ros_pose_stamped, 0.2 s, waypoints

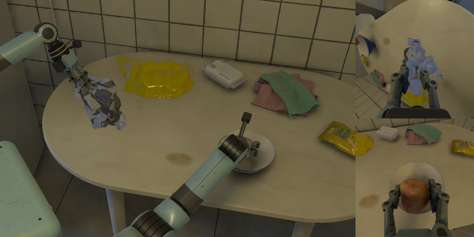R 786 33 141, 62 45 -65, 58 -81 -1, 64. L 469 516 178, 29 -45 -85, -46 71 -53, 5. Camera 15 -733 1234, 41 61 -68, 83 -55 1
right_pose: {position: {x: 0.7857, y: 0.0326, z: 0.1405}, orientation: {x: -0.865, y: -0.275, z: -0.399, w: 0.131}}
right_gripper: {position: 0.0635}
left_pose: {position: {x: 0.4687, y: 0.5161, z: 0.1778}, orientation: {x: -0.273, y: 0.921, z: -0.268, w: 0.075}}
left_gripper: {position: 0.0053}

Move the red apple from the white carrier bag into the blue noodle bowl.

right_pose: {position: {x: 0.7918, y: 0.0391, z: 0.1139}, orientation: {x: -0.862, y: -0.280, z: -0.401, w: 0.134}}
right_gripper: {position: 0.0541}
left_pose: {position: {x: 0.4847, y: 0.4962, z: 0.1682}, orientation: {x: -0.279, y: 0.919, z: -0.268, w: 0.073}}
left_gripper: {position: 0.0041}
